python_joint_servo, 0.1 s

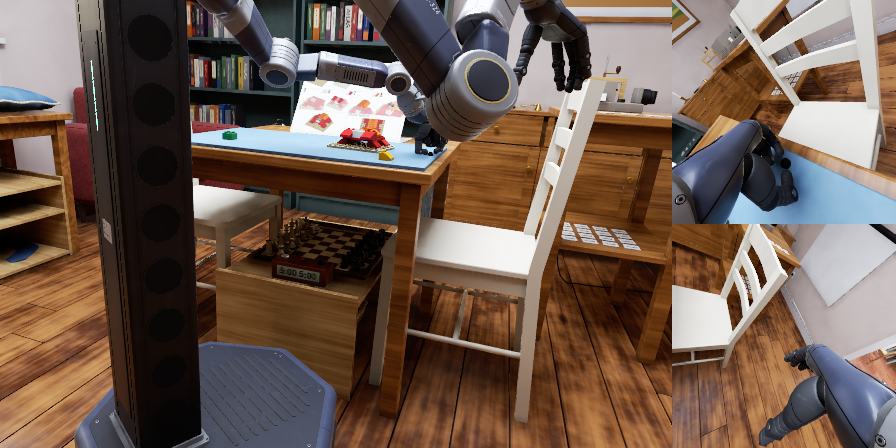R joints 60 47 -44 114 32 -106 21, 464 -344 929, 0 0 -100, 97 -26 0, 96, tips 15 -12 123, 21 106 124, 4 106 125, -13 107 122, -28 104 102. L joints 10 57 -69 52 27 -49 40, 678 46 730, 7 -1 -100, -99 14 -7, 13, tips 17 -27 106, 17 -66 108, 7 -44 74, -10 -40 66, -22 -39 59. Torso joints 497. Base. Camera -354 -759 912, 63 72 -30, 76 -64 5
right.servo_j([1.043, 0.822, -0.769, 1.989, 0.560, -1.843, 0.369])
right.gripper.move(0.096)
right.move_thumb(0.015, -0.012, 0.123)
right.move_index(0.021, 0.106, 0.124)
right.move_middle(0.004, 0.106, 0.125)
right.move_ring(-0.013, 0.107, 0.122)
right.move_little(-0.028, 0.104, 0.102)
left.servo_j([0.180, 0.997, -1.209, 0.901, 0.472, -0.859, 0.694])
left.gripper.move(0.013)
left.move_thumb(0.017, -0.027, 0.106)
left.move_index(0.017, -0.066, 0.108)
left.move_middle(0.007, -0.044, 0.074)
left.move_ring(-0.010, -0.040, 0.066)
left.move_little(-0.022, -0.039, 0.059)
torso.move(0.497)
base.move(0.000, 0.000, 0.000)

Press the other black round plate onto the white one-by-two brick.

left.servo_j([0.174, 0.993, -1.208, 0.886, 0.467, -0.845, 0.696])
left.gripper.move(0.010)
left.move_thumb(0.018, -0.029, 0.106)
left.move_index(0.018, -0.061, 0.108)
left.move_little(-0.021, -0.039, 0.059)
